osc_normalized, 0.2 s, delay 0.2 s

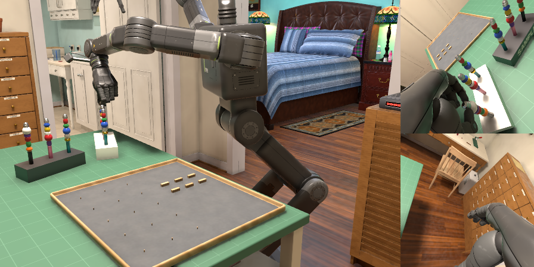R 418 -371 478, 0 0 -100, 100 0 0, 96, tips 15 -12 123, 21 106 124, 4 106 125, -13 107 122, -28 104 102. L 477 -15 141, 0 0 -100, 19 -98 0, 4, tips 18 -32 107, 18 -60 109, 7 -44 74, -10 -41 66, -22 -39 60. Base. Camera 479 1350 423, -24 -93 -28, -97 26 -1

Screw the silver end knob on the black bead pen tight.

[0.000, 0.000, 0.000, 0.000, 0.000, 0.000, -1.00, 0.000, 0.000, 0.000, 0.000, 0.000, 0.000, 0.000, 0.000, 0.000, 0.000, 0.000, 0.000, 0.000, 0.000, 0.000, 0.000, 0.000, 0.000, 0.000, 0.000, 0.000, 1.00, 0.000, -0.023, 0.001, -0.004, 0.013, 0.002, 0.000, -0.001, -0.011, 0.000, 0.000, -0.010, 0.006, 0.000, -0.009, 0.000, 0.000, 0.000]
